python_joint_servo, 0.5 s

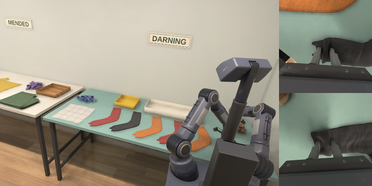R joints -1 56 3 66 -26 61 95, 607 -190 14, 1 0 -100, -98 -19 -1, 33. L joints -46 55 0 97 -20 45 108, 359 -112 14, 0 0 -100, 72 -69 0, 26. Torso joints 456. Base. Camera -784 240 861, 89 23 -40, 28 -96 8
right.servo_j([-0.014, 0.972, 0.048, 1.156, -0.448, 1.065, 1.652])
right.gripper.move(0.033)
left.servo_j([-0.803, 0.953, -0.005, 1.689, -0.345, 0.782, 1.886])
left.gripper.move(0.026)
torso.move(0.456)
base.move(0.000, 0.000, 0.000)

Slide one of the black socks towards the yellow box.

right.servo_j([-0.016, 0.975, 0.047, 1.154, -0.447, 1.067, 1.654])
right.gripper.move(0.024)
left.servo_j([-0.802, 0.956, -0.006, 1.694, -0.346, 0.775, 1.886])
left.gripper.move(0.021)
